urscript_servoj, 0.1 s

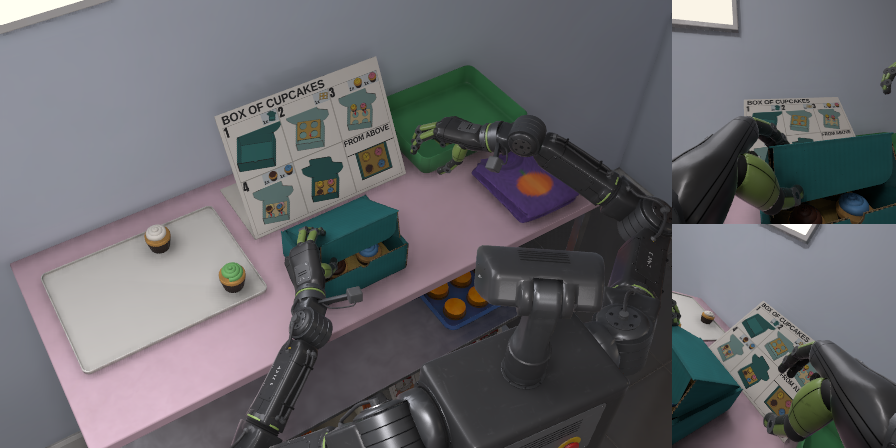R joints 80 51 -58 95 85 -48 7, 596 -158 234, 33 37 -87, 71 51 49, 56, tips 15 12 124, 23 82 125, 6 83 125, -10 40 66, -22 39 60. L joints 28 44 -35 124 2 -38 82, 535 112 136, 60 -61 -52, -74 -17 -65, 48, tips 16 -16 124, 24 -78 125, 6 -81 125, -10 -41 61, -22 -40 55. Torso joints 363. Base. Camera -489 535 1422, 62 -27 -74, -41 -91 -1
servoj([1.3943, 0.8938, -1.0193, 1.6642, 1.4770, -0.8308, 0.1155]) # right
rq_move(108) # right
set_thumb([0.015, 0.012, 0.124]) # right
set_index([0.023, 0.082, 0.125]) # right
set_middle([0.006, 0.083, 0.125]) # right
set_ring([-0.010, 0.040, 0.066]) # right
set_little([-0.022, 0.039, 0.060]) # right
servoj([0.4806, 0.7679, -0.6043, 2.1706, 0.0390, -0.6555, 1.4336]) # left
rq_move(126) # left
set_thumb([0.016, -0.016, 0.124]) # left
set_index([0.024, -0.078, 0.125]) # left
set_middle([0.006, -0.081, 0.125]) # left
set_ring([-0.010, -0.041, 0.061]) # left
set_little([-0.022, -0.040, 0.055]) # left
set_torso([0.363])
set_base([0.000, 0.000, 0.0000])

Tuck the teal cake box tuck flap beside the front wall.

servoj([1.3941, 0.8927, -1.0193, 1.6623, 1.4780, -0.8309, 0.1140]) # right
set_index([0.023, 0.081, 0.125]) # right
set_ring([-0.010, 0.040, 0.065]) # right
set_little([-0.021, 0.039, 0.060]) # right
servoj([0.4396, 0.7544, -0.5955, 2.1664, -0.0019, -0.6323, 1.4353]) # left
rq_move(131) # left
set_thumb([0.015, -0.017, 0.124]) # left
set_middle([0.007, -0.079, 0.125]) # left
set_ring([-0.010, -0.041, 0.063]) # left
set_little([-0.021, -0.039, 0.057]) # left
set_base([0.000, 0.000, -0.0002])
